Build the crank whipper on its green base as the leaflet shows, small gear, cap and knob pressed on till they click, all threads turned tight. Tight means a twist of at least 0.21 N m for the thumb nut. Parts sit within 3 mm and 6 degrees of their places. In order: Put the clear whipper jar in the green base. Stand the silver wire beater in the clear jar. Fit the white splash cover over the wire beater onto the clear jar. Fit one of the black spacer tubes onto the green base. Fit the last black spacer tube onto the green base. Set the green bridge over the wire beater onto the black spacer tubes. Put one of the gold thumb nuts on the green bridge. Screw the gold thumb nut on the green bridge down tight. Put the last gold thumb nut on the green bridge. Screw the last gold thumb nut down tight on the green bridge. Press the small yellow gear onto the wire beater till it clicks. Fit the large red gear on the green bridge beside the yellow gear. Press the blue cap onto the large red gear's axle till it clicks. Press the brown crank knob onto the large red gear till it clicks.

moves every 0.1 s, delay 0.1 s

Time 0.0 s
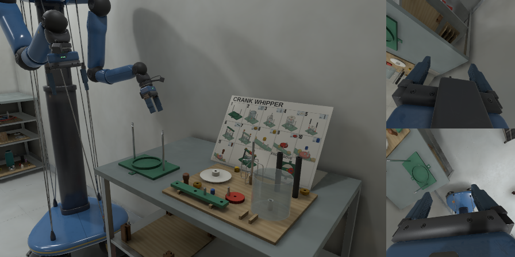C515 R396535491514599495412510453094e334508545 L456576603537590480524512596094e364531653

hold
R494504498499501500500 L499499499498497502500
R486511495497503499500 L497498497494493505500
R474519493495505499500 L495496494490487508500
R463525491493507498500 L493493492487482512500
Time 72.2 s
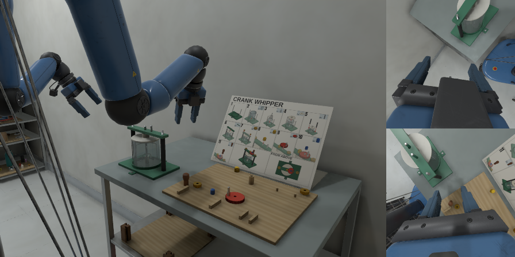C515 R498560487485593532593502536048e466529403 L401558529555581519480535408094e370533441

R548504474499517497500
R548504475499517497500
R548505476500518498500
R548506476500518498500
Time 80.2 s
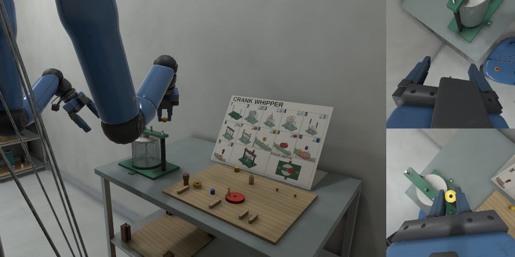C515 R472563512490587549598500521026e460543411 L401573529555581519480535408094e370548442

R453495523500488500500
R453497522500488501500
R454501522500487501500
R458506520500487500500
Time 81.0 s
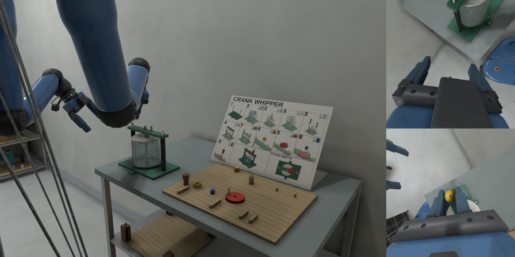C515 R439567528475587543586500551026e453537425 L401573529555581519480535408094e370548442

hold
hold
R500500500
R500501500
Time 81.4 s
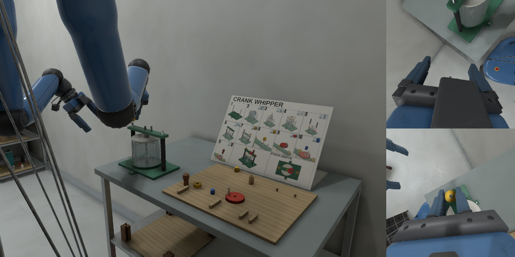C515 R439567527475587543586500551026e453537425 L401573529555581519480535408094e370548442

R500504499
R500506499
R500508500
R500508500
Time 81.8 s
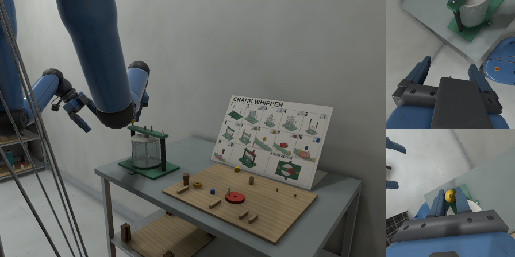C515 R439569527475587543586500551026e453537425 L401573529555581519480535408094e370548442

R500506499
hold
hold
hold
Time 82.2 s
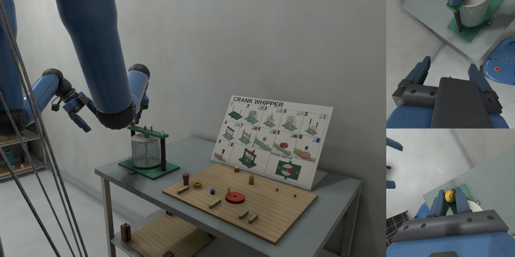C515 R439571527475587543586500551026e453537424 L401573529555581519480535408094e370548442

R500499500500500500514
hold
hold
hold
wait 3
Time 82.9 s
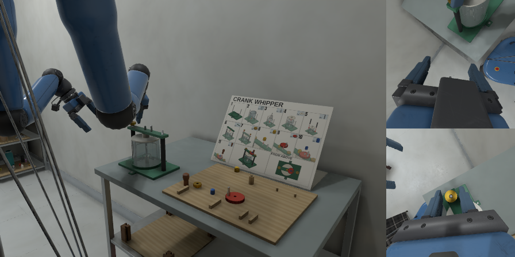C515 R439571527475587543586500551040e453537424 L401573529555581519480535408094e370548442

hold
R502493496500498499500
R504486493500495497500
R505485492501484491500
R504488494501473485500
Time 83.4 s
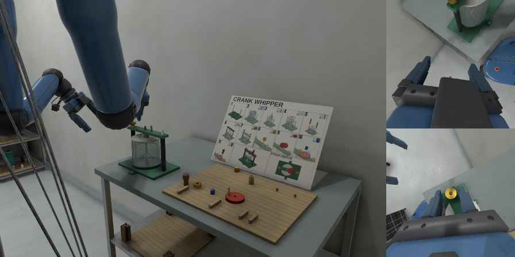C515 R440567525475588542582496557040e453537424 L401573529555581519480535408094e370548442

R502491497501466482500
R500494499500463481500
R499496501500462482500 L500500500
R499497501499461483500
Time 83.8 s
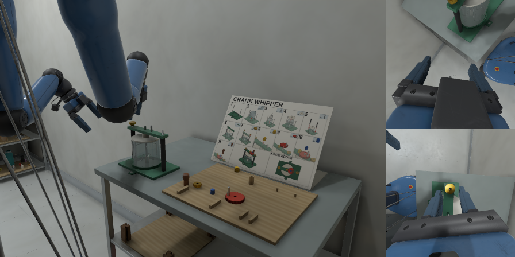C515 R441564524481593531539478590040e453535429 L401573529555581519480535408094e370548442

R499497500498460484500
R499497501498459485500
R499499502497459487500
R499500502496459488500
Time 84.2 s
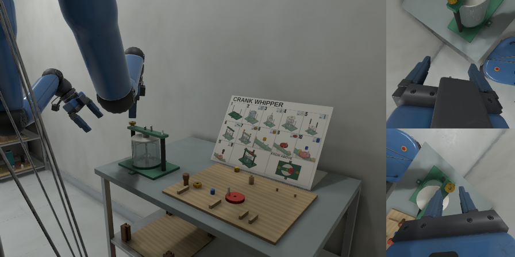C515 R441563525488597519474478594040e451530436 L401573529555581519480535408094e370548441

R499500501496459489500
R499500501495459491500
R499502502494461493500
R499503501494464494500
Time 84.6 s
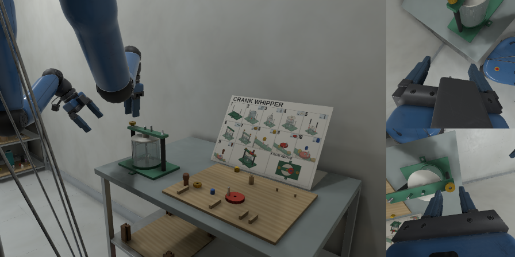C515 R440563526495600507422492562040e449524443 L401573529555581519480535408094e370548441

R500503500496473496500
R500503500498483498500
R500502500499491499500
hold
